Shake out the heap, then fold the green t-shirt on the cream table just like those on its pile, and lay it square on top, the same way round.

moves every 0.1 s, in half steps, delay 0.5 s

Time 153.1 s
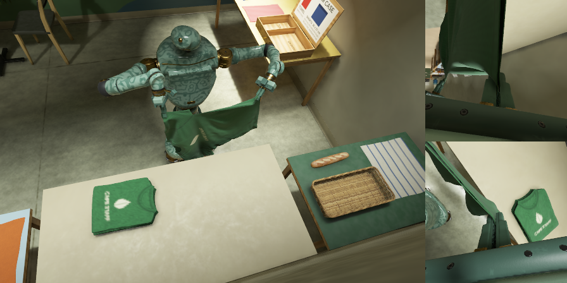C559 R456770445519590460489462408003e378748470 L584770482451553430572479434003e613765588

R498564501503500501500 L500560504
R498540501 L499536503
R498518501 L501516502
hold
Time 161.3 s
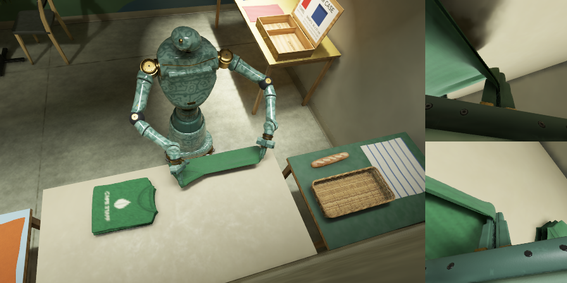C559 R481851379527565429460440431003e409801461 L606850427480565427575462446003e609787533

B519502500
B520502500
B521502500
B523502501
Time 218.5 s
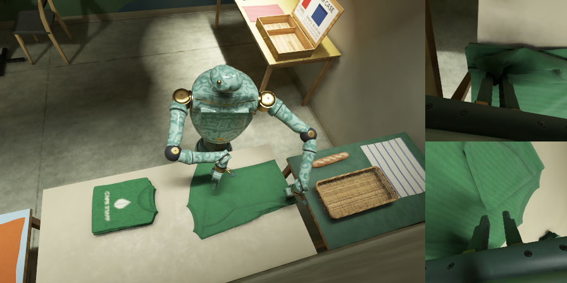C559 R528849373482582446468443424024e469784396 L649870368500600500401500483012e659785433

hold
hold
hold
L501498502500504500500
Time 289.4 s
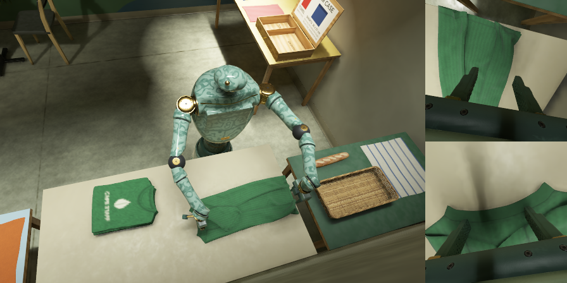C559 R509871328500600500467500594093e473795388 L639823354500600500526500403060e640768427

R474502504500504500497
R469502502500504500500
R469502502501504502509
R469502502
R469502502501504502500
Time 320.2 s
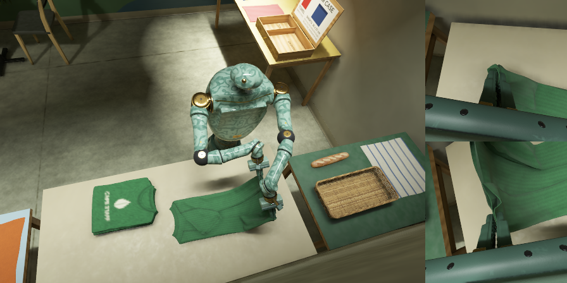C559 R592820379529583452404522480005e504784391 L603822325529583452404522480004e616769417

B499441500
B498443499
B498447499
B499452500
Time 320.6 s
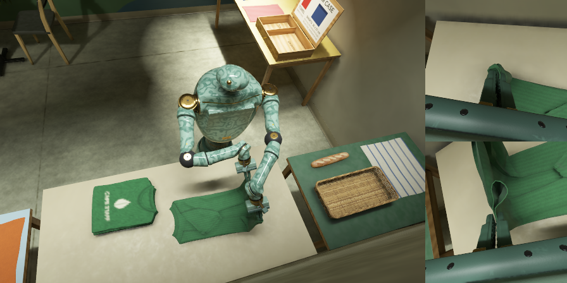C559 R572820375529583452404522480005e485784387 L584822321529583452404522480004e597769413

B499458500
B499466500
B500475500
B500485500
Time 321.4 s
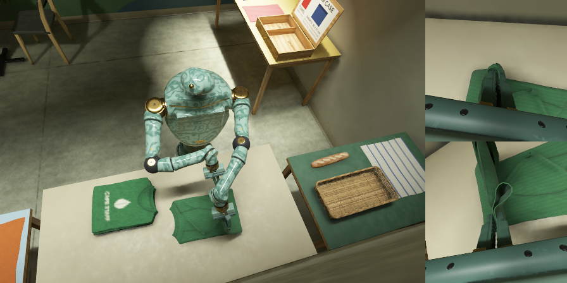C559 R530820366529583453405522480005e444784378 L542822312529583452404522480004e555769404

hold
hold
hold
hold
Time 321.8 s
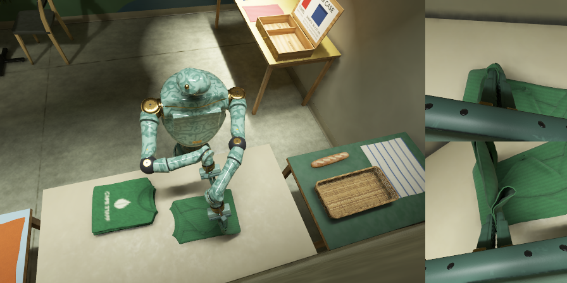C559 R527820365529583452405522480005e440784378 L538822311529583452404522480004e552769403

hold
hold
hold
hold
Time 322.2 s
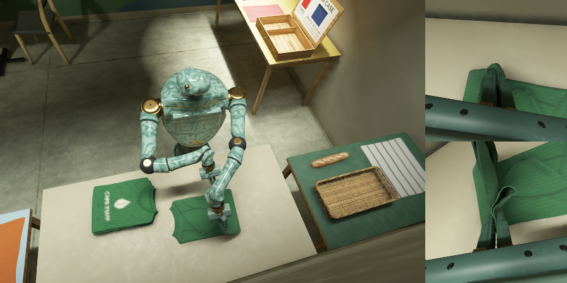C559 R527820365529583452405522480005e440784378 L538822311529583452404522480004e552769403

hold
hold
hold
hold
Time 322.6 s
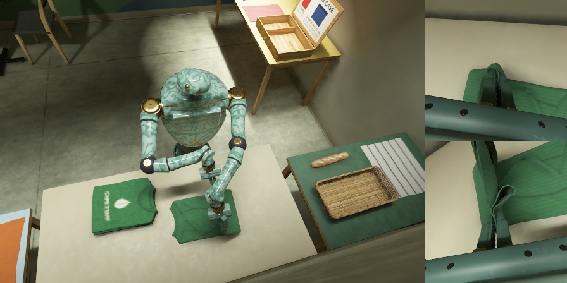C559 R527820365529583452404522480005e440784378 L538822311529583452404522480004e552769403

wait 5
R502498503 L502498503 B500499500
R505498504 L505498504 B500497500
R507500503 L507498503 B501496500
R509500504 L509498504 B501495500
R512500504 L512500504 B501494500
R513498506 L515500505 B501493500
R514498508 L514498508 B501492500
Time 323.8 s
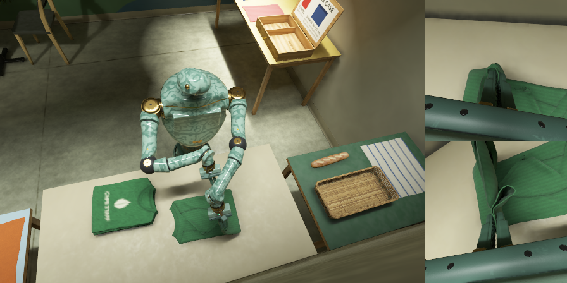C559 R527820366529583452404522480005e440784378 L538822311529583452404522481004e552769403

R517498509 L517498509 B501491500
R520498509 L520498509 B501490500
R521498508 L521498508 B501488500
R522498510 L522498510 B502487500
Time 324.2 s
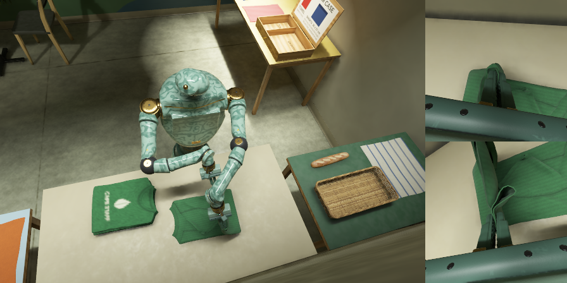C559 R527820365529583452404522480005e440784377 L539822311529583452404522480004e554769402

R522498510 L522500510 B502487500
R525500511 L527500510 B502486500
R528500511 L531498512 B502485500
R529498513 L526496512 B502485500
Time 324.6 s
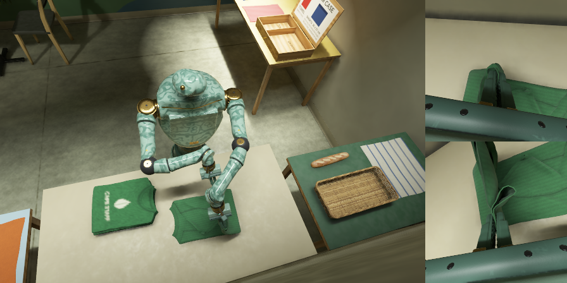C559 R527820366529583452404522480005e441783376 L539821311529583452404522480004e556768402

R529498513 L528498511 B502484500
R531498512 L531500512 B502484500
R531498512 L532500514 B502484500
R532498514 L532500514 B503483500
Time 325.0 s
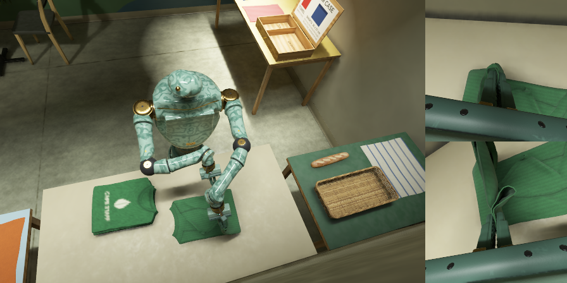C559 R527820365529583453404522480005e441783375 L539822311529583452404522480004e557767400

R532498514 L532498514 B503482501
R531498512 L531498512 B502482501
R532498514 L531498512 B502483500
R533498515 L533498515 B502483500
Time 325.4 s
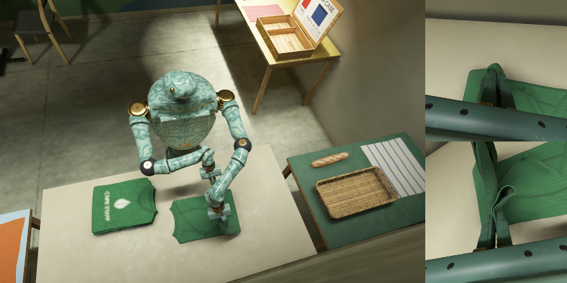C559 R527820365529583452404522480005e441782374 L538821311529583452404522480004e558766400

R532500514 L533498513 B502483500
R531498512 L531498512 B502483500
R529498513 L529498513 B503483500
R529498513 L529498513 B503484500
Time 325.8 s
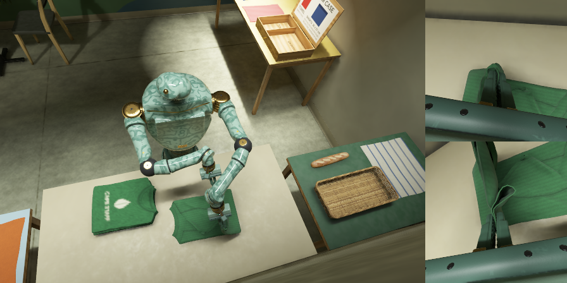C559 R527820365529583453404522480005e441782374 L538822311529583452404522480004e558765400

R529500513 L531500512 B502484500
R529498513 L528500511 B502485500
R526498512 L526498512 B502486500
R524498509 L525498511 B502486500
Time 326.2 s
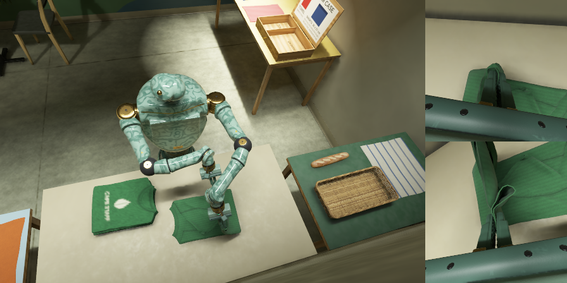C559 R527820365529583453404522480005e441781374 L538821311529583452404522480004e557765400

R524498509 L524500509 B501487500
R521498511 L520498509 B501488500
R521498511 L520498509 B502489500
R519500508 L519498508 B502490500
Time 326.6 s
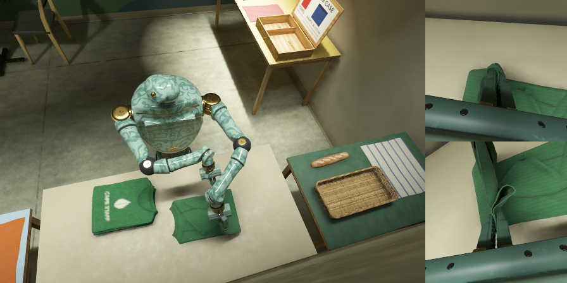C559 R527820366529583453404522480005e440781375 L538822311529583452404522480004e556764400

R515500505 L516500507 B501491500
R514498508 L514498508 B501492500
R512496509 L511496507 B501493500
R509498504 L510498505 B501495500
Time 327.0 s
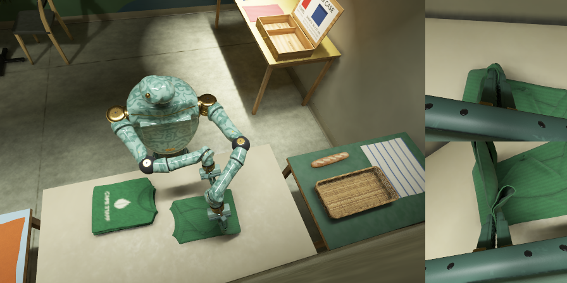C559 R527820365529583453404522480005e440781376 L538822311529583452404522480004e555764401

R507500503 L508500502 B500496500
R507500503 L507500503 B500497500
L502498503 B500498500
hold
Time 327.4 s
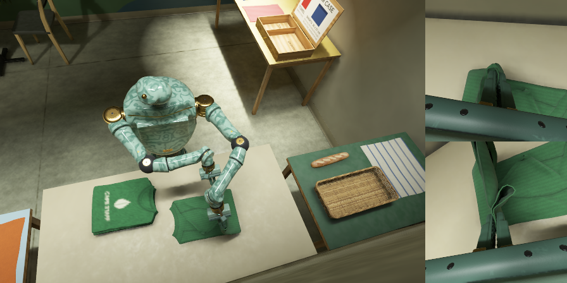C559 R527820365529583453404522480005e439780377 L538822311529583452404522480004e554764401

hold
hold
hold
hold
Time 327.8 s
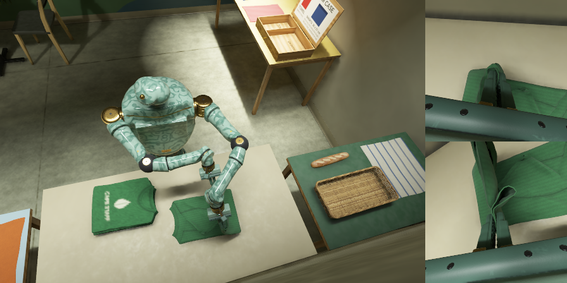C559 R527820365529583453405522480005e439780378 L538822311529583453404522480004e553764401

hold
R495500499 L495500499
R487502498 L487502498
R475508497 L474508495
R464512494 L463512492
R454516490501500497500 L454514490499500498500
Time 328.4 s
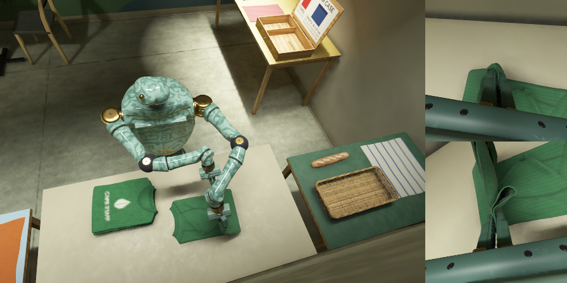C559 R526820365529583453405522480005e439780378 L538821311529583452404522480004e553764401

R450518490 L452516489
R448522491 L449520489501500497500
R450522490500500500500 L450522490501498497500
R452524489499500498500 L450522490
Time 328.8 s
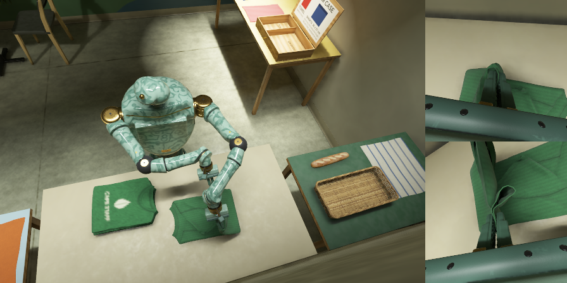C559 R523821365529583452405522480005e437781376 L534823310529583453404522480004e551765400

R452524489 L452522489498500497500
R451526492 L453526491
R453528491499500498500 L451528492
R453530491 L453528491497500499500
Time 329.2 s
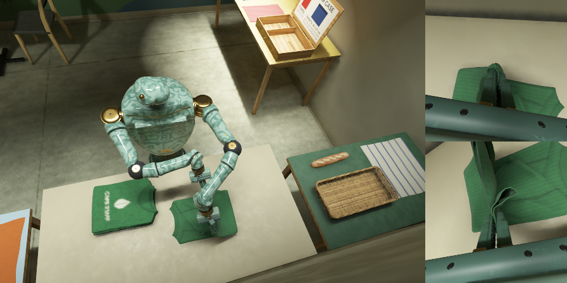C559 R513826362530583453405523480005e427784370 L524827308530583453405523480004e544767396

R453532491499502498500 L453530491496500498500
R455532492497502499500 L455530492
R456534493 L455532492497502499500
R456536493499500498500 L456534493497502499500
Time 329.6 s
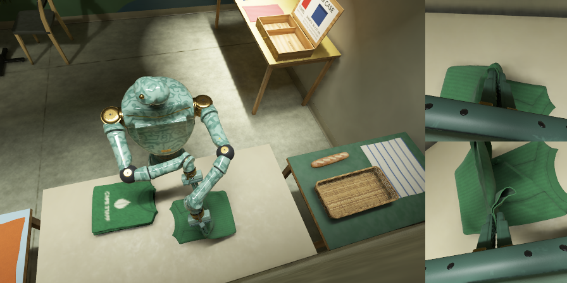C559 R504830360531582452405524480005e417788366 L515832306531582453405524480004e536770391

R458536492499500498500 L457538495e451516492
R461538493497500499500 L461538493498500497500
R464540494497500499500 L464538494
R466542494 L466542494497502499500
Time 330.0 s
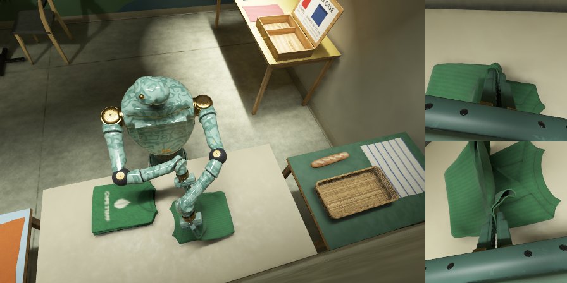C559 R494837358532581451405525480005e407792364 L505838303532581451405525479004e526775388

R469542495499500498500 L469542495
R472540496497500499500 L472540496
R475538497 L476536496
R483528499 L483526499497500499500
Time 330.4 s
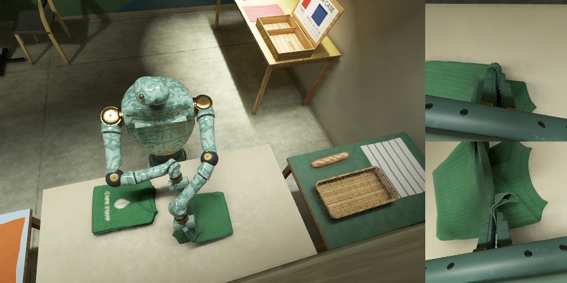C559 R484846356532580450405526480005e398796364 L496847301533580450406526479004e516779387

R490516499 L491516501
L497506499
hold
L498498501
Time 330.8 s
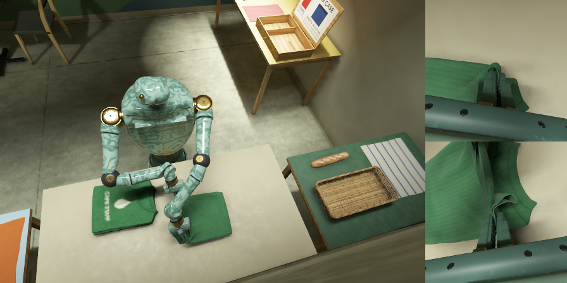C559 R478855355533579449406526479005e391801365 L490856300533580449405526480004e506787387

hold
hold
hold
R498508501 L498508501
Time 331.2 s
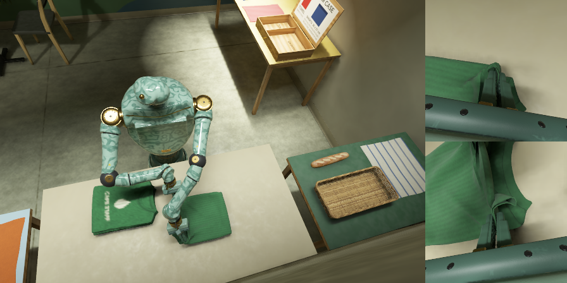C559 R476858354533579449406526480005e389803366 L488859300533579448406526480004e501790389

R497518502 L498516501
R496522500 L496520500
R497520499499502498500 L495518499
R496520500 L496520500
R497518502 L497518502
R498512501 L498512501
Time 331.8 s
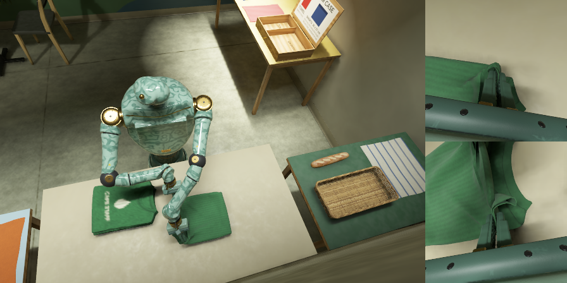C559 R476859354533579449406526480005e389803366 L488860300533579448406526480004e500791389

hold
hold
hold
hold
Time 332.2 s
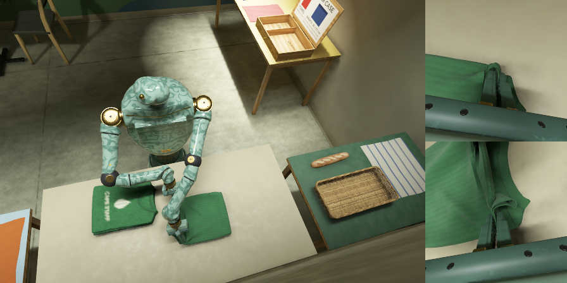C559 R476863354533579448405526480005e388805367 L487864300533579448406526480004e494794391

hold
hold
hold
R500500500500500500507 L501500502502500499508
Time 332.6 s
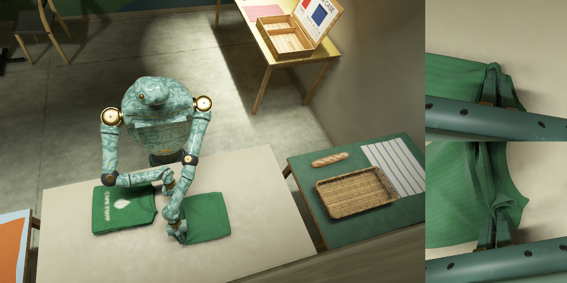C559 R475865354533579448405526480005e388806368 L487866300533579448406526480004e490796392

R498500501500500500510 L500500500502500499510
R498500501500498500504 L498500501500500500505e492502502
R498498501500498500510 L498498501500500500511
R496496500499500503500 L497498499
R490494499500500504519 L487496498499500503527e480500505
R482492497499500505500 L482492497499500505500
R479488496499500505507 L479486496498500508507
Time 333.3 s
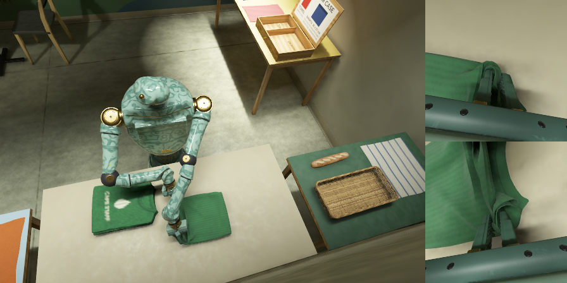C559 R475865354533579448405526480013e388806368 L487866300533579449406526480012e488796393

R483486499500500507500 L482484497e524488493
R491484496500500507500 L490484499499500505500e543484486
R495482499499500505500 L495484499499500505500
R497480502499500505500 L497480499499500505503
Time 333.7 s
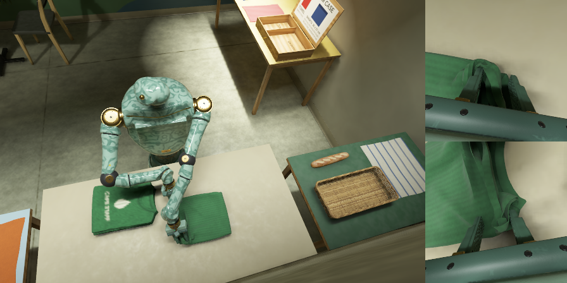C559 R474864354531580448405524479045e387806367 L485866299532580449405525480044e487797393

R496480500499500505500 L496478500499500505500
R499478498499500505503 L498476501499500505500
R500478500 L498478501499500505500
R498480501499500503500 L498480501500500504500
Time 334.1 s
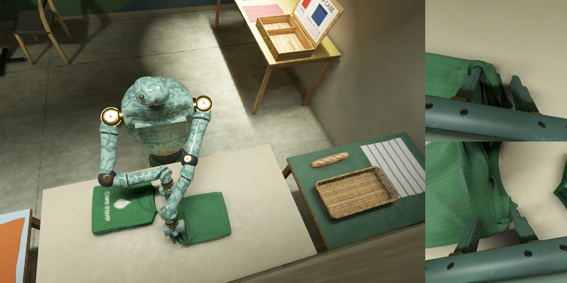C559 R471862353528580448404520479052e386803366 L482863299529580448404521480051e490794391

R498484501499500503500 L498486501
R500488500 L500490500
L500494500498500501500
hold
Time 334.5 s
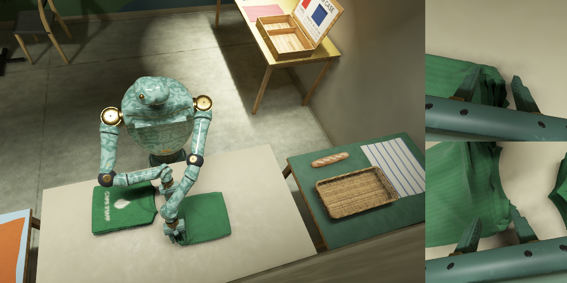C559 R470857353525581447404516479052e387801365 L481858298525581447404516479054e497790389

hold
hold
hold
hold
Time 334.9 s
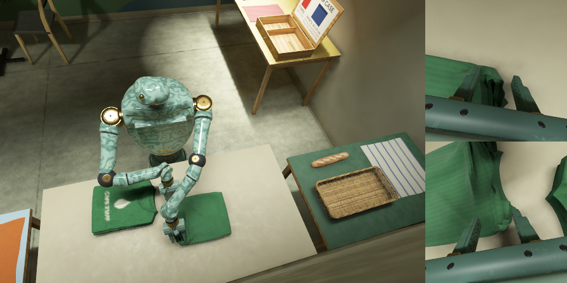C559 R470854353524581447403514479055e387799364 L481856298524581447403515479054e500788388

R503500501501500502500 L504500502501500502500
R507500500499500503491 L509500504501500502491
R512500500499500503500 L516498504501500502500
R516500500500500504481 L523500507500500504483
R521502499501500506500 L526500508501500506500
R524504502501500506471 L528502509501500506490
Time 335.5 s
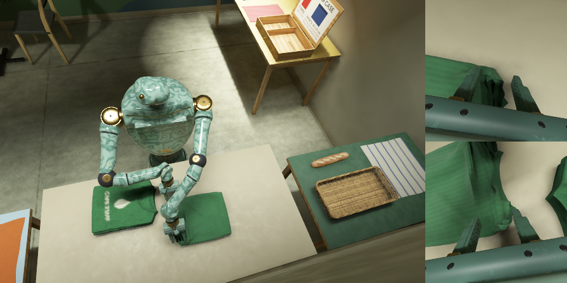C559 R470854353524581447403514479055e387799364 L481856298524581446403515479054e501788388

R523506503503502505500 L527502507501500506500
R519506500503502505475 L525504506501500506492
R517508501500500504500 L522506505501500506500
R517512501499498503494 L519510505502500503495
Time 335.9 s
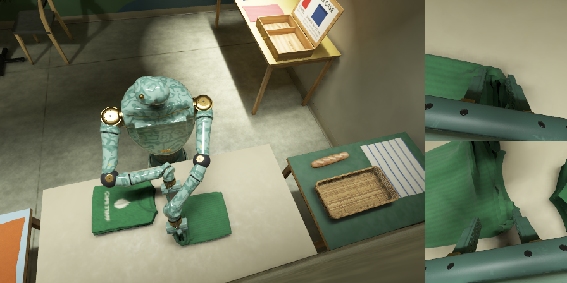C559 R472855353522582447403512479055e391799364 L484856299522582447403513479035e506787388

R517520501 L519516505501500502500
R517526501500500500497 L515526505500500500496
R514526501 L513528506
R510524501 L509524504
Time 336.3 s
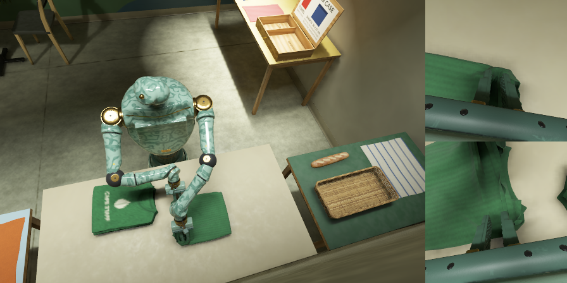C559 R477856353517584448402508480018e397799365 L490857301518583448402508479017e514787388

R500516500 L502514499
R490508499 L490508499
R477502497 L477502497
R469502495 L467502496
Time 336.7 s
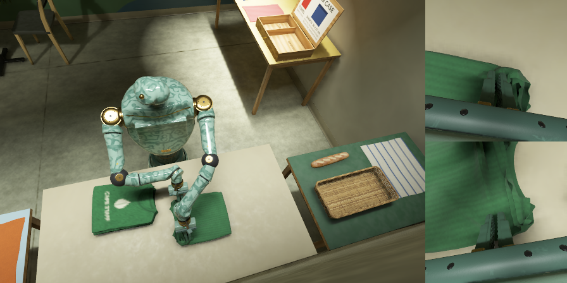C559 R481861353517584448402507479008e401801366 L494861302517584448402507479006e517789389

R465502493 L464502494
R465502493 L464504494
R466504494 L466506494
R472508496 L471508494
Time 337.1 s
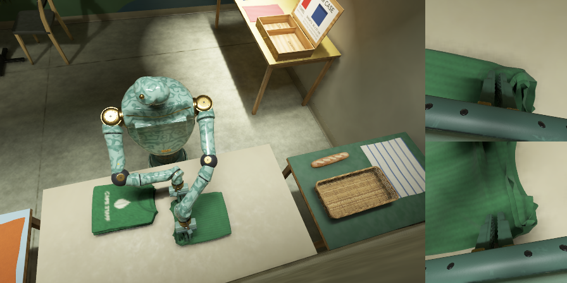C559 R480864352517584448402507479008e402803367 L494864301517584448402507479006e516791390

R477512497 L476508496
R485512498500500500497 L482512497
R491510501 L490510499
R496508500501500502508 L496506500
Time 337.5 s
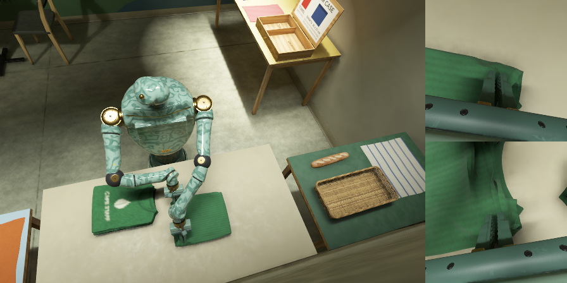C559 R473865351517584448402507479008e395803366 L486865300517584448402507479006e507793389

hold
L501502502
hold
hold
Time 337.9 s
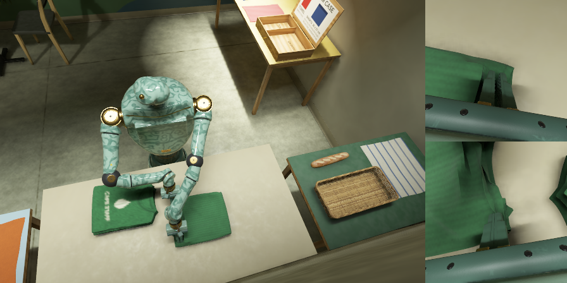C559 R469867350517584448402507479000e391803366 L482867299517584448402507479006e497795391

hold
hold
R500490500 L500490500
R500480500499500498500 L499478498
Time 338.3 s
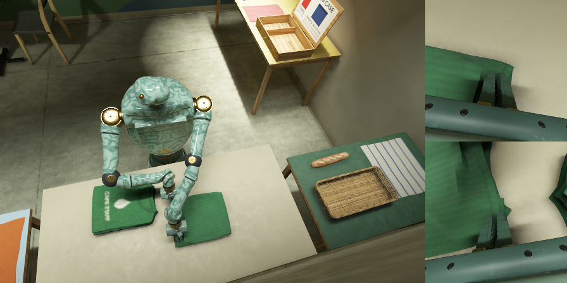C559 R469868350516584448402506479006e390804366 L482868299517584448402507479006e495796391

R500462500 L500460500
R501446502499500498514 L503444501499500503514
R508436502501500502500 L508436502500500504500
R514434503501500506520 L514434503503500505514
R525434503502500508500 L526434508504500507500
R536436506504500507512e547456488 L537436511504500507511
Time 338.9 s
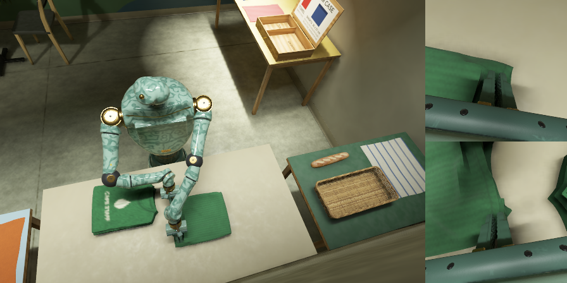C559 R469866350517584448402507479006e390803366 L481867299517584448402507479006e497795390

R545444508504500507500 L546442514504500507500
R546452507503500505504 L548450513504500507504
R536466506502500503500 L538466512
R524478504 L525478506502500503500
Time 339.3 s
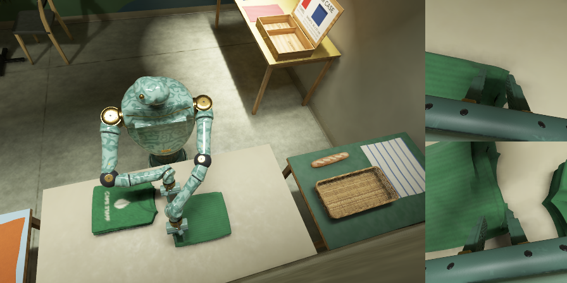C559 R470854351516584448402506479035e391797363 L483854299515584448402505479035e509786387

R510488501 L512490504
hold
hold
hold
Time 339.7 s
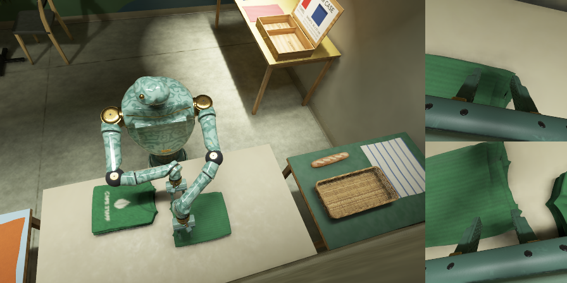C559 R477843352512586450402502479051e401789362 L490843301512586450402501479050e523778388

R499500503501500502500 B500503500
B500511500
B500523500
B499535500
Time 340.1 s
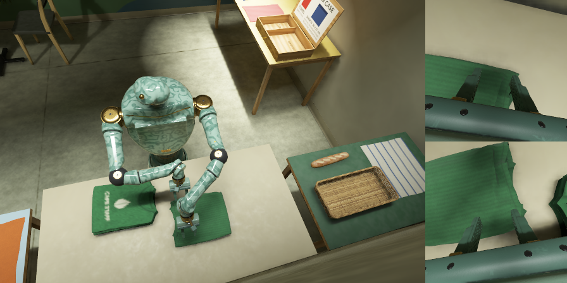C559 R481839352511586451402501479051e405787362 L495840303510587451402500479050e528776389

B499544500
B499550500
B499553500
B499554500
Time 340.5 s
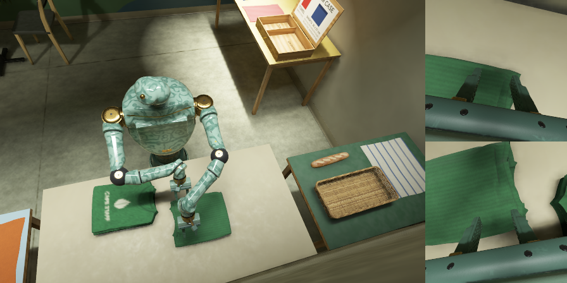C559 R483839353511587451402501479051e407787362 L496840303510587451402500479050e529776389

B499551500
B499545500
B499536500
B499525501
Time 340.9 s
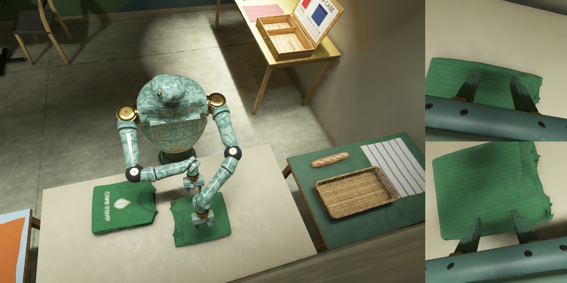C559 R503839358511587451402500479051e424787367 L516840308510587451402500479050e546776394

B500512501
hold
hold
hold
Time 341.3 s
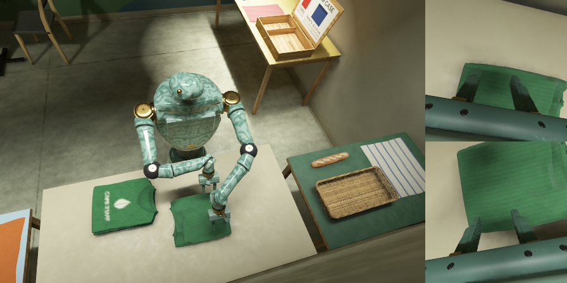C559 R521839363511587451402500479051e444787372 L535840313510587451402499479050e567776399

hold
hold
hold
R503504501 L503504501
